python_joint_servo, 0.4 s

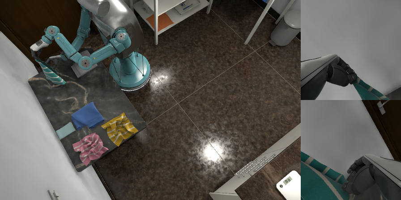R joints 36 2 -43 98 -45 -66 144, 645 -46 884, 86 46 -21, 45 -89 -9, 32, tips 15 23 124, 21 70 126, 4 71 125. L joints 94 1 -53 89 8 -103 56, 646 9 1122, 50 7 -87, -86 -12 -50, 0, tips 15 -47 123, 22 -51 126, 4 -43 124. Torso joints 209. Base. Camera 483 1157 2409, -20 -31 -93, -81 59 -3
right.servo_j([0.630, 0.042, -0.745, 1.704, -0.778, -1.154, 2.521])
right.gripper.move(0.032)
right.move_thumb(0.015, 0.023, 0.124)
right.move_index(0.021, 0.070, 0.126)
right.move_middle(0.004, 0.071, 0.125)
left.servo_j([1.644, 0.010, -0.929, 1.558, 0.137, -1.805, 0.978])
left.gripper.move(0.000)
left.move_thumb(0.015, -0.047, 0.123)
left.move_index(0.022, -0.051, 0.126)
left.move_middle(0.004, -0.043, 0.124)
torso.move(0.209)
base.move(0.000, 0.000, 0.000)

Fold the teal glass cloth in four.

right.servo_j([0.689, 0.004, -0.753, 1.588, -0.795, -1.130, 2.573])
right.move_middle(0.004, 0.070, 0.125)
left.servo_j([1.645, 0.010, -0.928, 1.559, 0.137, -1.806, 0.978])
left.move_thumb(0.021, -0.078, 0.104)
left.move_index(0.018, -0.026, 0.112)
left.move_middle(0.006, -0.034, 0.118)
